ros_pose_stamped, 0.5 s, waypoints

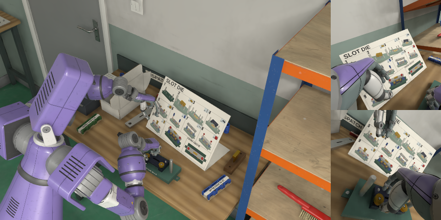R 497 -94 67, 7 -2 -100, 96 -26 7, 32, tips 12 20 125, 23 67 125, 7 66 125, -10 40 66. L 615 -6 185, -6 -33 -94, -92 39 -8, 29, tips 15 -25 125, 24 -69 125, 6 -69 125, -10 -40 66. Base. Camera -361 -878 1398, 58 47 -67, 63 -78 -1
right_pose: {position: {x: 0.4969, y: -0.0943, z: 0.0667}, orientation: {x: 0.793, y: 0.609, z: 0.021, w: 0.031}}
right_gripper: {position: 0.0319}
right_thumb: {thumb_x: 0.0117, thumb_y: 0.0198, thumb_z: 0.1247}
right_index: {index_x: 0.0232, index_y: 0.0673, index_z: 0.1253}
right_middle: {middle_x: 0.0065, middle_y: 0.0661, middle_z: 0.1248}
right_ring: {ring_x: -0.0102, ring_y: 0.0404, ring_z: 0.0656}
left_pose: {position: {x: 0.6146, y: -0.0058, z: 0.1846}, orientation: {x: 0.540, y: -0.824, z: 0.124, w: 0.119}}
left_gripper: {position: 0.0286}
left_thumb: {thumb_x: 0.0148, thumb_y: -0.0251, thumb_z: 0.1246}
left_index: {index_x: 0.0237, index_y: -0.0689, index_z: 0.1254}
left_middle: {middle_x: 0.0063, middle_y: -0.0685, middle_z: 0.1252}
left_ring: {ring_x: -0.0099, ring_y: -0.0404, ring_z: 0.0658}
base: {forward: 0.0000, left: 0.0000, turn_left: 0.000}

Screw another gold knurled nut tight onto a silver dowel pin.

right_pose: {position: {x: 0.4930, y: -0.0693, z: 0.0658}, orientation: {x: 0.793, y: 0.608, z: 0.023, w: 0.032}}
right_gripper: {position: 0.0249}
right_thumb: {thumb_x: 0.0190, thumb_y: 0.0300, thumb_z: 0.1233}
right_index: {index_x: 0.0232, index_y: 0.0689, index_z: 0.1252}
right_middle: {middle_x: 0.0065, middle_y: 0.0692, middle_z: 0.1253}
right_ring: {ring_x: -0.0102, ring_y: 0.0404, ring_z: 0.0648}
left_pose: {position: {x: 0.6148, y: -0.0057, z: 0.1844}, orientation: {x: 0.540, y: -0.824, z: 0.124, w: 0.120}}
left_gripper: {position: 0.0282}
left_thumb: {thumb_x: 0.0146, thumb_y: -0.0256, thumb_z: 0.1244}
left_index: {index_x: 0.0237, index_y: -0.0691, index_z: 0.1255}
left_middle: {middle_x: 0.0063, middle_y: -0.0687, middle_z: 0.1252}
left_ring: {ring_x: -0.0099, ring_y: -0.0405, ring_z: 0.0653}
base: {forward: 0.0002, left: 0.0000, turn_left: 0.000}
